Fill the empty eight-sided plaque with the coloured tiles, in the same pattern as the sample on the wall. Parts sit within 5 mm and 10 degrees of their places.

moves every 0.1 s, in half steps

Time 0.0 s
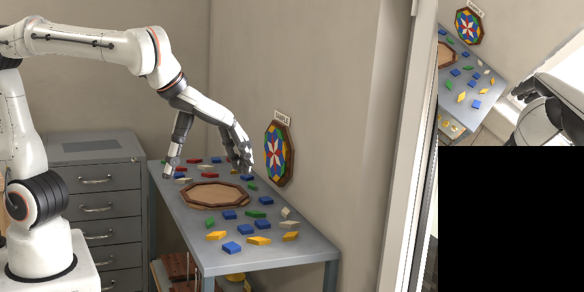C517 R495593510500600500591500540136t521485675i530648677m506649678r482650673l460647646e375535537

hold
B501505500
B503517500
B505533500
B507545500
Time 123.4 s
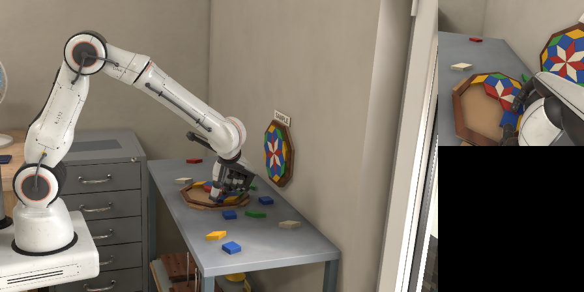C517 R506652613479597512548500588017t524538655i525590657m509564589r486561580l469559573e420538562

Rt499497500i499506500m500499506r500498505l501498505
Rt500499500m500499508l500498504
Rm500500508r500496506l501497505
R500494496t500501500m499500508r500498507l501499506
R500484487501502498500i500500499m499499507r500499506
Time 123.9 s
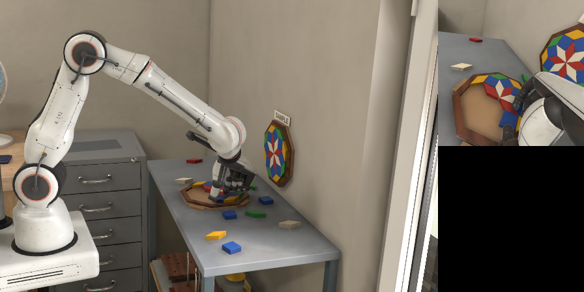C517 R506652612479597512548500588022t524536655i524596657m509563600r486557588l470556580e420538562

R500480469501506498500t500499500i500502499m500499505r500501505l500501504
R499486442500510500500r500500503l500500503
R503492419500512500500i500501500m500500501r500500502
R505498407498514499500m500500501
R506498401498516499500
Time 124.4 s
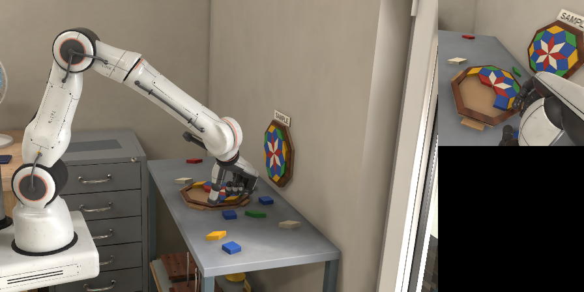C517 R507649599481597514555499583023t524536655i524598656m509562605r486557593l469556585e415536557

R504500400497516501500
R502500399497514501500
R503500402497514501500
R504500400498516499500
R504500400498516499500
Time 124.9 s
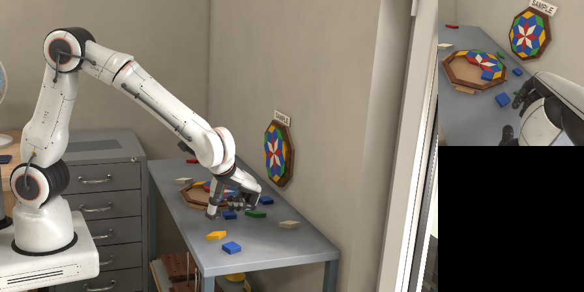C517 R508649572484597516567499574023t524535655i524598656m509562605r486557594l469556585e413535551

R504500400496514500500
R506500401496514500500
R505500407497514501500
R502502417497514501500
R502504436497510501500
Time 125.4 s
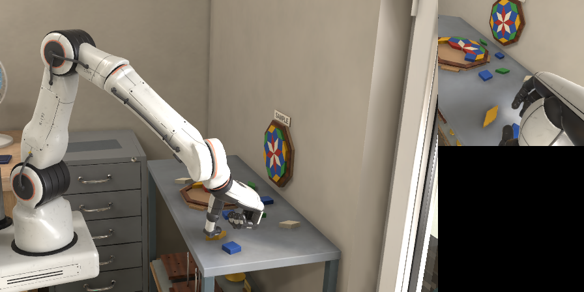C517 R509649545487597518577499563023t524535655i524598656m509562605r486557594l469556585e414536545

R502506454496506498500
R501508474498504499500
hold
R498500499497500501500
hold
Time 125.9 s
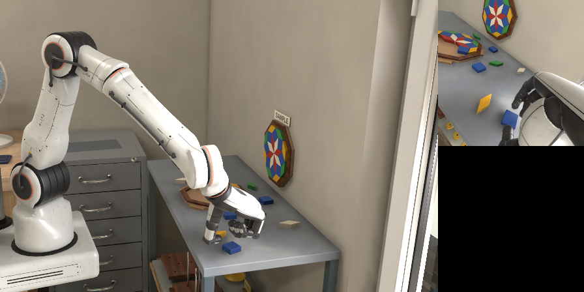C517 R510651538488598518580499560023t524535655i524598656m509562605r486557594l469556585e415537543

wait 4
R499500502
hold
hold
hold
R511512505
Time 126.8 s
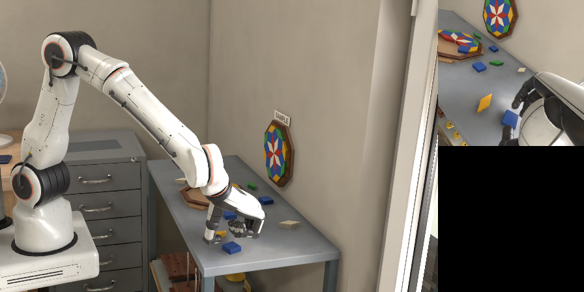C517 R510651538488598517580500560023t524535655i524598656m509562605r486557594l469556585e415537543

R521526508500502500500
R514526507
R504514502t500503500i500497500
Rt501509500i501492500
R498502499t500512500i501488500
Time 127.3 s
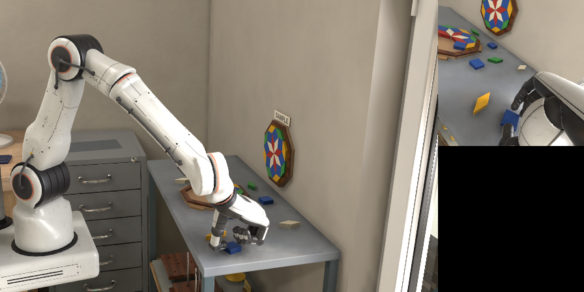C517 R513656539487598517580500560014t524541655i524593656m509562605r486557594l469556585e419539542

Rt499500500i500500499
Rt500499498i500499498m500500498r500500499l501500499
Rt501502498i501497498m500499495r500500496l501500496
Rt501504499i501495499r500500496
R499496502m500500495r500500496l501501496
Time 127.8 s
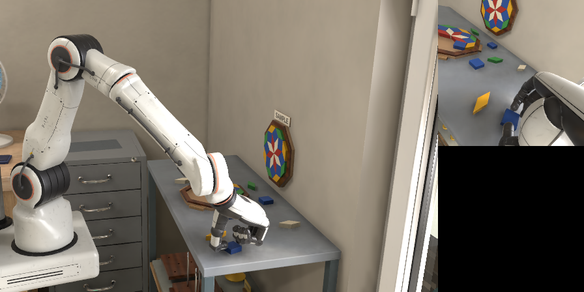C517 R513656539488598517580500560014t524541654i525592656m509561601r486557590l470556581e419539542

R498482504t500505499i500495499m500500495r500500496l501501496
R496466509m500500496r500501496
R490458531500504500500i501495498m500500496r500501496l500501497
R483458558500506500500t500506498i501494498m500500496r500501496l500501497
R476472582500508500500m500500496r499501496l500501497
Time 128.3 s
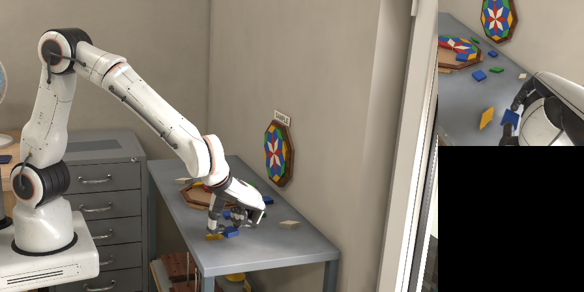C517 R511647548488598517582500557014t524541655i525591657m509561593r486558583l470558575e412536547

R471488593500510500500m500501497r499501497l500501497
R470498599500510500500
R471498597501510498500m500502498r500502498l500501498
R471498597503512499500
R468498598503512499500
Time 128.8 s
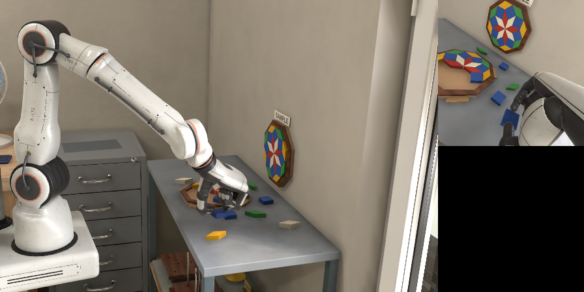C517 R503647574490598518588500548015t524541655i524591657m509563590r486560580l469560572e397532556

R470498599503510499500m500501499r499502499
R471498597501510498500
R472498595501510498500
R471498597503510499500
R471498597503510499500
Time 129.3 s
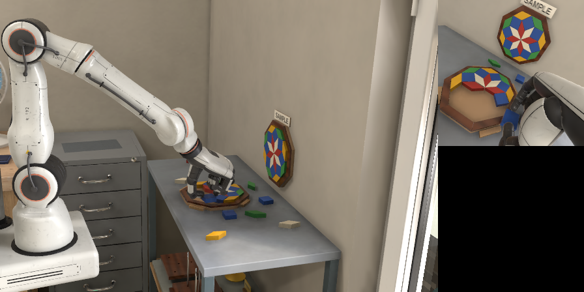C517 R496647601492598519592500539015t524541655i524591657m509564589r485561579l469560572e386531557

R471498597502510501500
R474496585503510499500
R477496575503508499500
R479498567502508501500
R480500564502508501500
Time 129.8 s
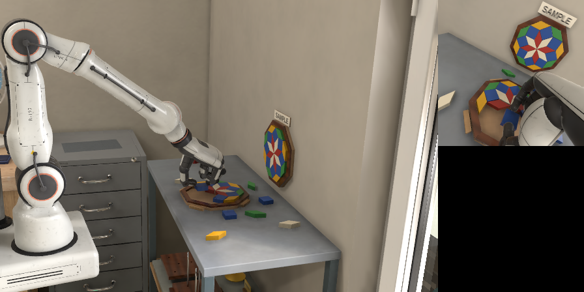C517 R490647621493598520595500532015t524541655i524591657m509564589r485561579l469560572e384531556

R482502560503506499500
R484504552503504499500
R489508537502504501500
R493506519
hold
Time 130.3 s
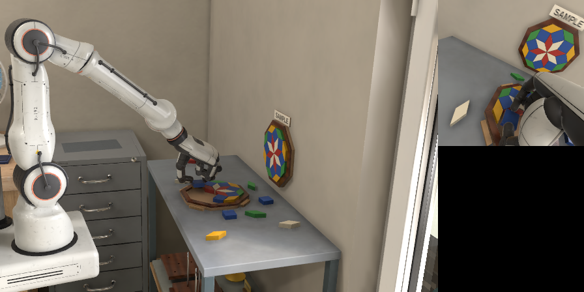C517 R487648633494598520596500528015t524541655i524591657m509564589r485561579l469560572e387531557

hold
hold
hold
R500498500501500498500
R501500498
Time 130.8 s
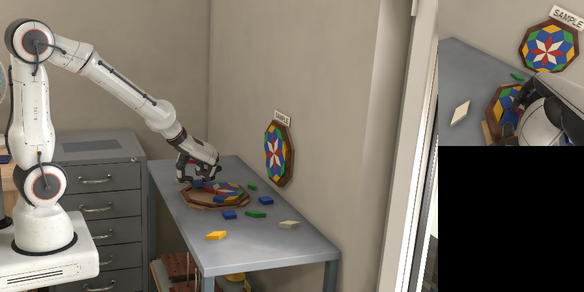C517 R487648633495598521596499528015t524541655i524591657m509564589r485561579l469560572e387531557

R502500496
hold
hold
hold
R497502496
R498506495502498501500
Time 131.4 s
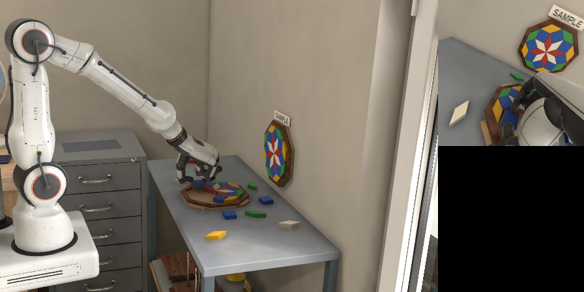C517 R487649632495598521596499528015t524541655i524591657m509564589r485561579l469560572e387531557

R500508496502496501500
R500510496
R499510497500500500500
R500508500
R501506503
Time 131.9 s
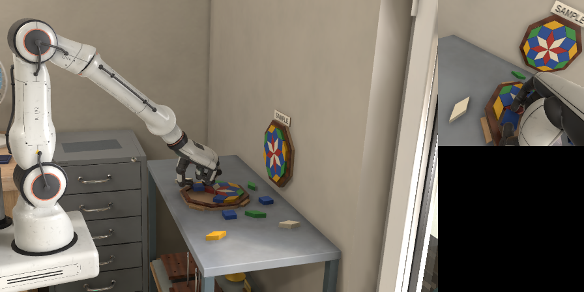C517 R487651632494598521596499529015t524541655i524591657m509564589r485561579l469560572e389531558

R504504506
R505502509t501505498
R504500506t500502499i500498499
R501496503t500499500i500501500
hold
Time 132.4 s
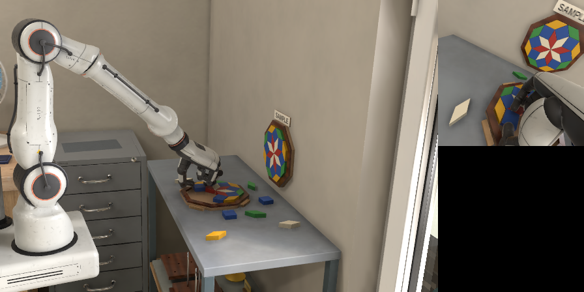C517 R488652634494598521596500529016t524541655i524591657m509564589r485561579l469560572e390531559

Rt500498500i500502500
Rt499497500i499504500m500498506r500498505l501498505
Rt500497500m500497510l500498504
Rm500498511r500497509l501497508
Rm500500509r500499506l500499505
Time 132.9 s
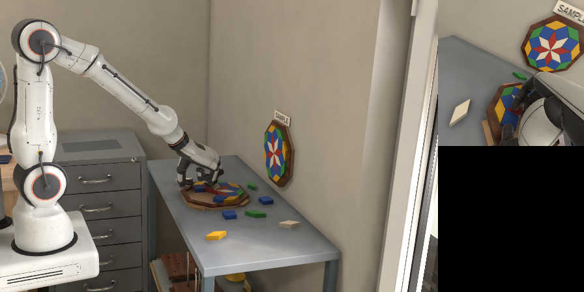C517 R488652634494597521596499529020t524537655i524596657m509561599r486558586l469557578e390531559

R496492503500494500500m500501506r500500505l500500504
R494484508500486500500t500503500i500498500m500501504r500499505l501499505
R492482512500480500500i500498499l501499504
R489490514500474500500t500501500i500499500m500500501
R488494516500472500500i500499500
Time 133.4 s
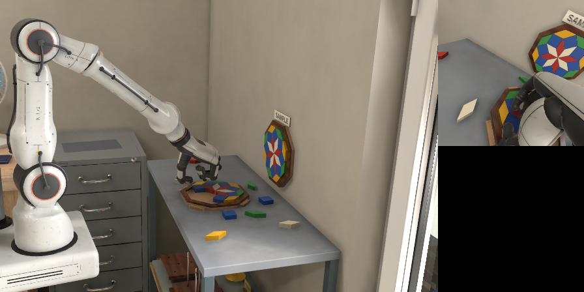C517 R486649636491598520590499543017t524539655i524594656m509562605r486557594l469555585e390531559

R487496518500470500500t500502499i500497499m500500498r500501498l501500498
R485494522500466500500t500505498i501494498m500499495r500500496l501501496
R482496523502464501500t500499500i500499500m500500501r500500501l501500500
R482498523502464501500t500499501
R482500523502462501500
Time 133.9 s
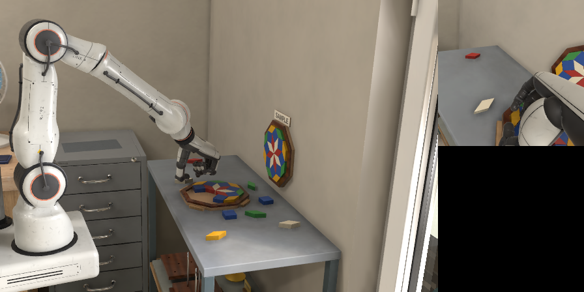C517 R482649642486598515572499569015t524540654i524592656m509562605r486557593l470556584e395532562

R484498523502462501500l500500501
R485498522502464501500
R483500521501464503500
R483500521501464503500
R483500521500464500500
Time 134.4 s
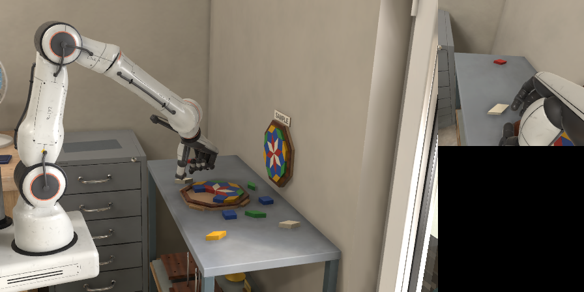C517 R477649648482598510544499590016t524540655i524593656m509562606r486557594l470556585e402533566

R482502523500464500500
R482502523501464503500
R483506521501464503500
R485508517499470502500
R489506510499482502500
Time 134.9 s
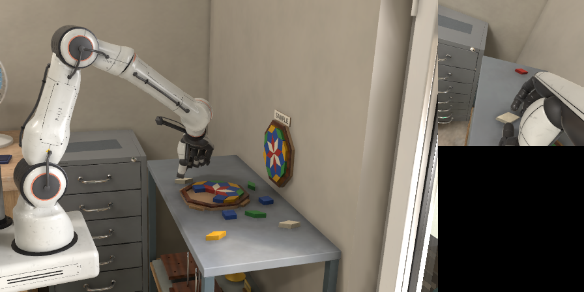C517 R473650654480598503512500599016t524540655i524593656m509562606r486557594l470556585e411536572

R496500503502494501500
hold
hold
R503514508500498500500
R506528516
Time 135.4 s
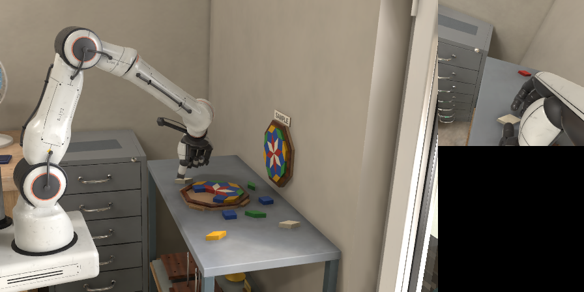C517 R473651655480598502509499600016t524540655i524593656m509562606r486557594l470556585e413537573

R505528513
R503514504t500503500i500497500
Rt500509500i501492500
R499500497t500512500i501488500
Ri500495500
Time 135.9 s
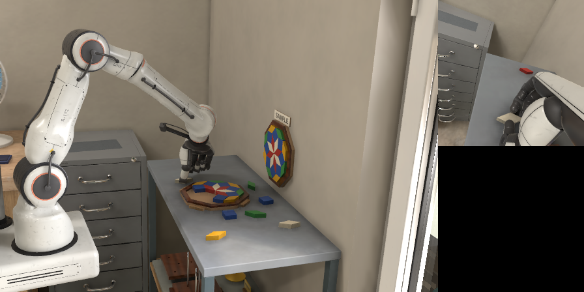C517 R474655657480598502509500600006t524547655i525587657m509562606r486557594l470556585e416538576

Rt500497499i500499499
Rt501498497i501496497m500500498r500500498l500500498
R498500499t501501497i501494497m500499495r500500496l501500496
Rt501505498i501493498r500500496l501501496
Ri501495498m500500495r500500496l501501496
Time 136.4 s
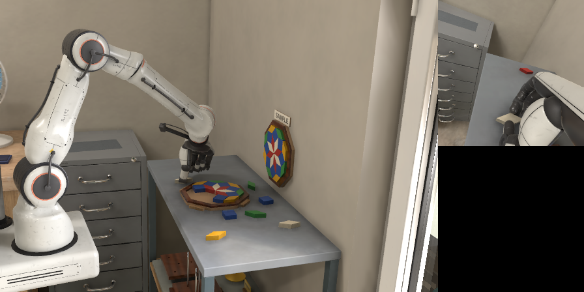C517 R474656657480598502509500600007t524545654i525585656m509561602r486557591l470556582e416538576

Rm500500495r500500496l501501496
R497498496i501495498m500500496r500501496
Rm500500496r500501496l500501497
Rm500500496r500501496l500501497
Rm500500496r500501496l500501497
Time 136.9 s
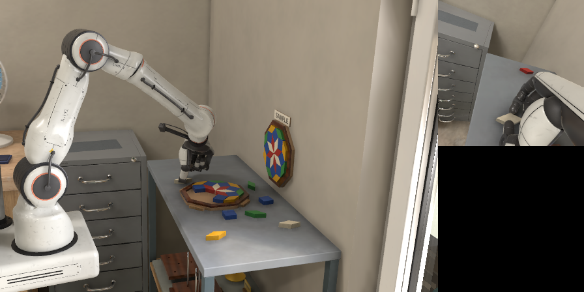C517 R473656657480598502509500600007t525545655i525585657m509561594r486558584l470558576e415538575

Ri501494497m500501496r500501497l500501497
R498490499
R499476497m500502498r499502498
R507462486500504500500
R519456465500512500500
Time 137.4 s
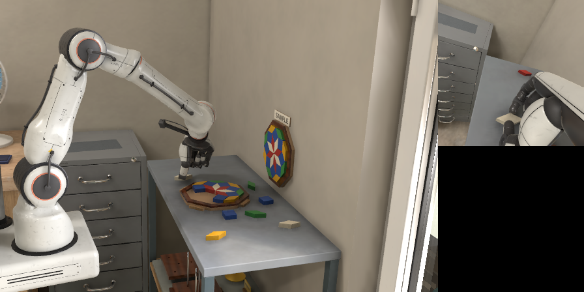C517 R474651656480598502510500600008t525545655i525585657m509563589r486560580l469559573e413537574

R531462444500520500500
R541478429500526500500
R546492418500530500500
R547500416500532500500
R544502423500528500500
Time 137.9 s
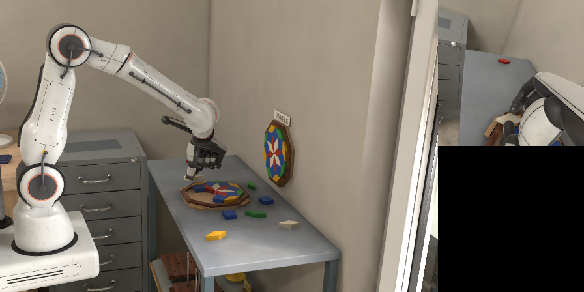C517 R485646638481598508534498594008t525545655i525585657m509564589r486560580l469559573e407534566

R538504434498524499500
R529506450498518499500
R519510465498512499500
R511510481496508498500
hold
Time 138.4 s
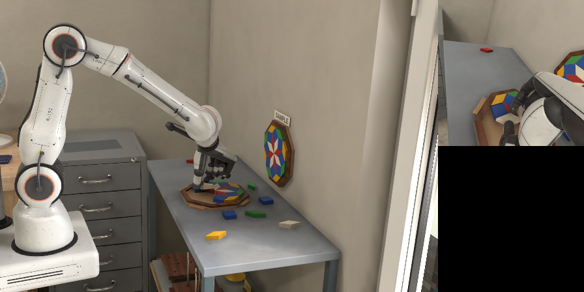C517 R492648626483598511549499587008t525545655i525585657m509564589r486560580l469559573e407534563

R499500497498500499500
hold
hold
R500500500499498502500
R502504501499498506500
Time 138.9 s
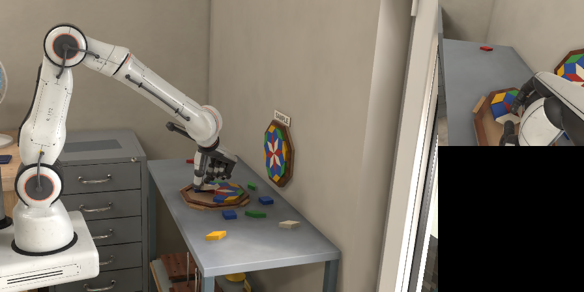C517 R492649626482598510548500588008t525545655i525585657m509564589r486560580l469559573e407534563

R504508500499498506500
R503510499
R500510500
R498510499500500500500
R499506502
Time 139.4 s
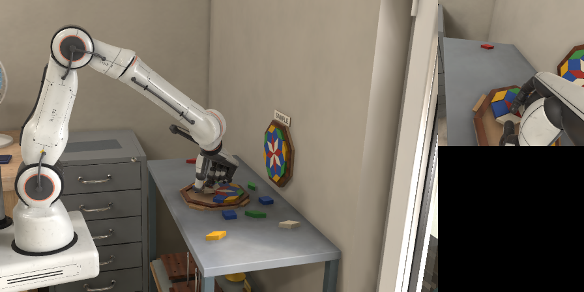C517 R493652626479597509547502588008t525545655i525585657m509564589r486560580l469559573e411535564

R501504507
R501502507t500504499i500496499r500501499
R500498504t500501500i500499500r500500499
Rt500499500i500501500r500499500
Rt500498500i500502500r500499500
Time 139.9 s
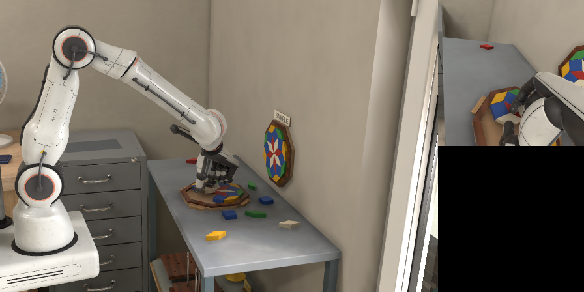C517 R493652628479597509547502588008t524545655i525585657m509564589r486560580l469559573e412535565

Rt500497500i500503500
Rt500497500i499506500m500499506r500499505l501497503
Rt500499500m500499508l501497508
Rm500500508r500499510
R501496498500502500500m500500508r500499507l500500503
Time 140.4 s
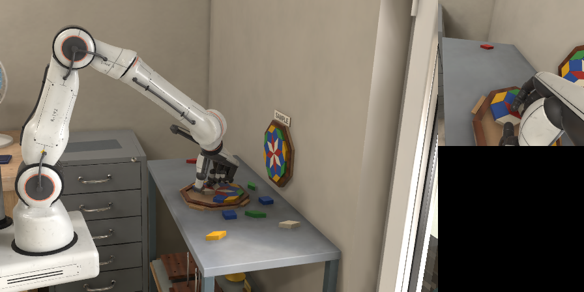C517 R493652628479597510547501588014t524542655i524591657m509563598r486557589l470556580e411535565

R508486493500506500500m499499507r500499506l500500502
R518480482500512500500t500497499i500503499r500500503l500500502
R531484468500522500500t499493499i499507499m500500503r500500502l501500502
R543490461500532500500t499493500l501500503
R550496455501536498500r500500501
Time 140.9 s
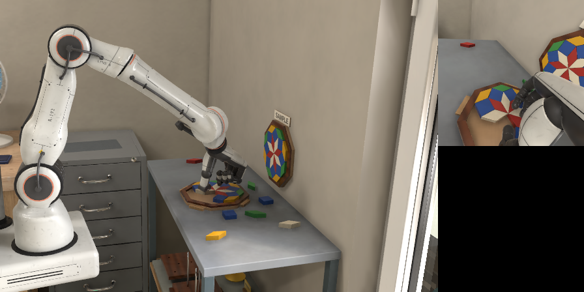C517 R500649622481597513561502579023t524536654i524598656m509562605r486557593l470556583e410534563

R551498454499536497500
R549498455499534497500
R549498457499534497500
R550498455498536499500
R550498455498536499500
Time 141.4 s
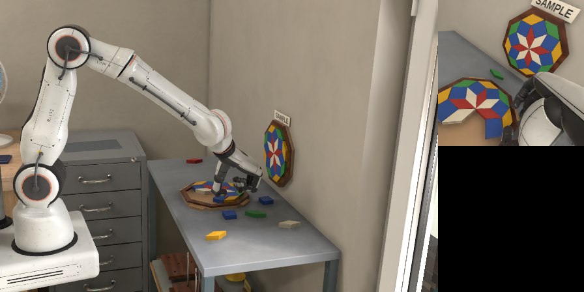C517 R514649610486597519584502555025t523534655i524599656m509562605r486557594l470556584e410535561

R548498456497536496500
R549498457497536496500
R549498457497534496500
R550498455499536497500
R548500456499536497500
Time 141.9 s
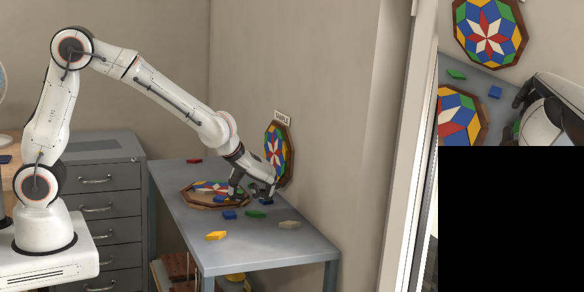C517 R530649597494597522598502521025t523534655i524599656m509562605r486557594l470556584e413535561

R549498457497536496500
R552498456497536496500
R550498455496536498500
R548498456496534498500
R549498457497536496500
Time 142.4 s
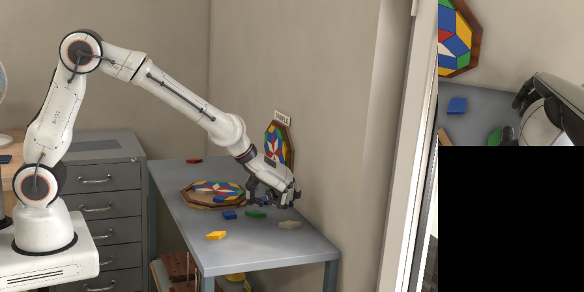C517 R544649586502598522599501487025t523534655i524599656m509562605r486557594l470556584e418537561

R549502459499534497500
R542504463498530499500
R533508469496524498500
R520508481496516498500
hold
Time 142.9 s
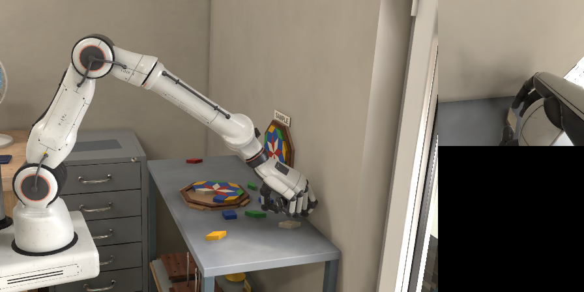C517 R553650578506598521594501466025t523534655i524599656m509562605r486557594l470556584e425540561

hold
R498498499
hold
R502504496
R509516486500502500500
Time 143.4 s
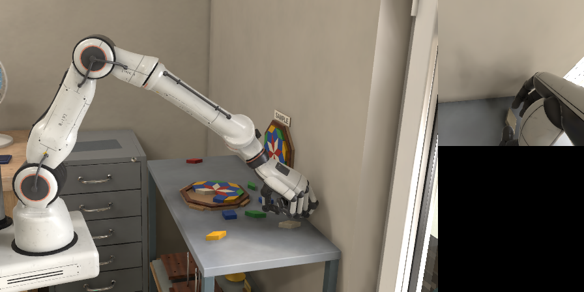C517 R554652577507598520594500466025t523534655i524599656m509562605r486557594l470556584e425540562

R513526482
R510522489
R502514496
hold
hold
